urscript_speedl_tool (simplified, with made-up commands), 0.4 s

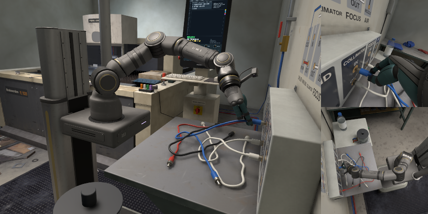R 254 206 564, 41 87 -28, -46 -7 -88, 0, tips 14 34 104, 21 42 106, 6 38 53. Base. Camera 318, 1 28 96, 100 -3 0

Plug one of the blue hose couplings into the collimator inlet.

speedl(in_tool([0.016, -0.008, 0.012, 0.00, 0.00, 0.00]), a=5)
rq_move(254)
set_thumb([0.001, 0.015, -0.008])
set_index([0.003, -0.014, -0.007])
set_middle([0.000, 0.000, 0.000])
set_base([0.000, 0.000, 0.000])
